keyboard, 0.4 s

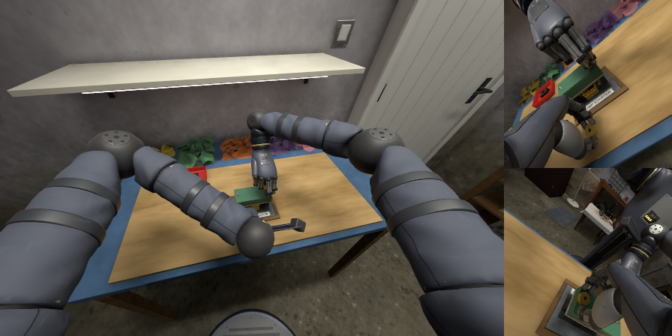R 53 447 379, -1 100 0, 18 0 -98, 29, tips 15 25 124, 24 69 125, 7 69 125, -10 40 66, -22 39 59. L -2 510 246, 0 100 -1, 21 -1 -98, 17, tips 15 -30 124, 24 -61 125, 6 -61 126, -10 -43 56, -22 -42 51. Base. Head -2 43. Camera 567, 0 69 73, 100 0 0

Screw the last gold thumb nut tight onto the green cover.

R> x8 thumb 0 4 0 index 0 -4 0 middle 0 -5 0 L> x15
